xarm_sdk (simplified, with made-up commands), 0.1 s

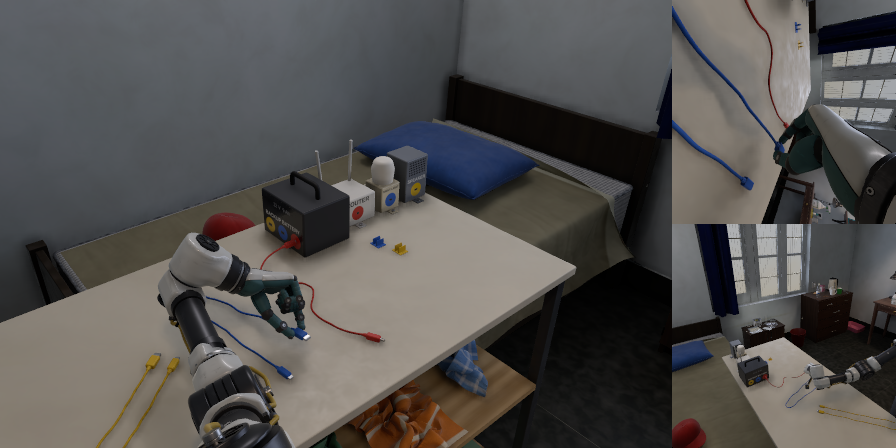R 459 -553 54, -65 -8 -75, 12 -99 0, 4, tips 15 33 124, 15 61 126, 7 44 64, -10 42 57, -22 42 52. Base. Camera -211 -41 767, 63 -58 -51, -68 -73 -1
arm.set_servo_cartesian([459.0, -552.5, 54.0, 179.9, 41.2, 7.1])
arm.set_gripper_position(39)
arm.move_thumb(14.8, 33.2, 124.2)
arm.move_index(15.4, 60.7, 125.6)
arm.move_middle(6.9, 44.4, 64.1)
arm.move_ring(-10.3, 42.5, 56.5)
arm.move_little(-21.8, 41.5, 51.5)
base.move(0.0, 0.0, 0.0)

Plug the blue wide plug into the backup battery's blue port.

arm.set_servo_cartesian([459.5, -552.2, 53.9, 180.0, 41.2, 7.1])
arm.set_gripper_position(0)
arm.move_thumb(15.8, 41.0, 122.0)
arm.move_index(16.9, 51.9, 122.8)
arm.move_middle(6.9, 44.5, 64.1)
arm.move_ring(-10.5, 42.8, 56.4)
arm.move_little(-21.3, 41.5, 51.4)
base.move(-6.6, -34.8, 2.7)
